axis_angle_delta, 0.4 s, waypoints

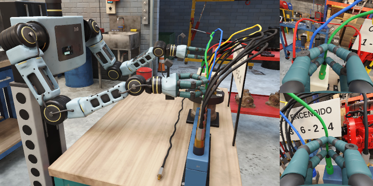R 693 -144 191, 99 15 4, 16 -98 -14, 0, tips 19 -4 131, 19 9 132, -19 12 132, -19 -6 132. L 670 307 214, 99 10 -8, 11 -98 15, 0, tips 19 8 129, 19 -2 130, -19 -13 132, -19 5 132. Base. Camera 705 -871 417, -28 90 -34, 95 30 0

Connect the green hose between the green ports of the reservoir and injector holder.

right position: 0.0 0.1 -0.2; rotation: -0.15 0.99 0.00 0.4; thumb: 0.0 3.3 -2.6; index: 0.0 -4.8 -4.6; middle: 0.0 -4.9 -4.6; ring: 0.0 4.6 -4.6
left position: -0.3 0.0 0.0; rotation: -0.23 -0.97 -0.01 4.8; thumb: 0.0 -2.9 -2.1; index: 0.0 4.1 -4.2; middle: 0.0 4.8 -4.2; ring: 0.0 -4.5 -4.5
base: 0.0 0.0 0.0
